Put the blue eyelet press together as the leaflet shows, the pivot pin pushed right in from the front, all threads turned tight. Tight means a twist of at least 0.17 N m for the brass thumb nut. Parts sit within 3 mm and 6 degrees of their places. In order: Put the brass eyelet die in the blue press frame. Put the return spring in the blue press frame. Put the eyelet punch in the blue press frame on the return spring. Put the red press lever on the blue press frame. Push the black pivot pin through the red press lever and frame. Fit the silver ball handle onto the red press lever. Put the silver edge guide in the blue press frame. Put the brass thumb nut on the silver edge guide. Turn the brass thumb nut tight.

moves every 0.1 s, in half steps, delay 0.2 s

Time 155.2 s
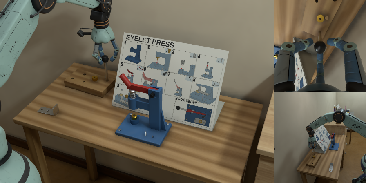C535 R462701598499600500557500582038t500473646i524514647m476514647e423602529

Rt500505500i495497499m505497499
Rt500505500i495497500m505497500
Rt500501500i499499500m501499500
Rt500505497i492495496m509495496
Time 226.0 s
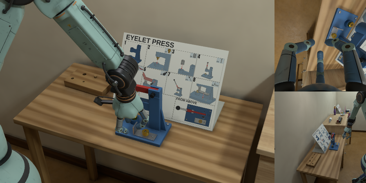C535 R491698488504597524563479575032t500476647i521512647m479512647e431571473

hold
hold
hold
hold
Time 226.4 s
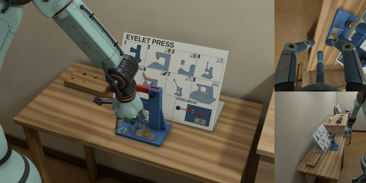C535 R490698487503597524563479575032t500476647i521512647m479512647e431571473

hold
hold
hold
hold
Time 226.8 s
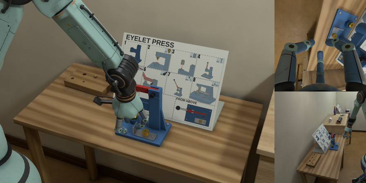C535 R490698487503597524563479575032t500476647i521512647m479512647e431571473

done
